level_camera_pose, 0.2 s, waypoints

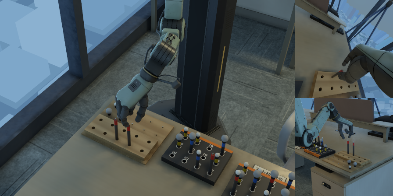R -50 1042 999, -5 100 -3, -84 -6 -54, 13, tips 19 33 148, 20 79 150, 8 52 89, -13 48 80. Camera 1204, 0 68 73, 100 0 0
R488761500495600497416494446013t500500500i500500500m500500500r500500500

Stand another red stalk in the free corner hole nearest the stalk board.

R484763501494600497416493446014t500501500
